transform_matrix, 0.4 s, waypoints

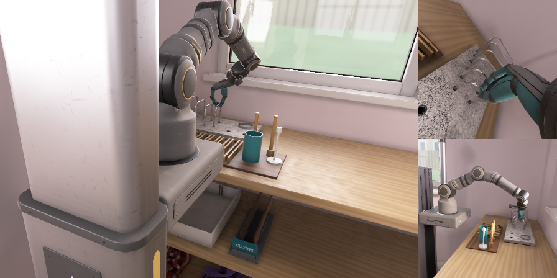R 590 78 110, 12 2 -99, 2 100 3, 2, tips 13 31 105, 18 46 104, 4 46 101. Base. Camera -441 -301 388, 86 35 -37, 39 -92 6
matrix: -0.992 0.021 0.123 0.590 0.024 0.999 0.023 0.078 -0.123 0.026 -0.992 0.110; gripper: 0.002; thumb: 0.013 0.031 0.105; index: 0.018 0.046 0.104; middle: 0.004 0.046 0.101
base: 0.000 0.000 0.000

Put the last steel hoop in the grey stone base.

matrix: -0.992 -0.001 0.124 0.590 0.011 0.995 0.100 0.080 -0.123 0.100 -0.987 0.104; gripper: 0.000; thumb: 0.013 0.035 0.103; index: 0.018 0.044 0.103; middle: 0.004 0.044 0.101
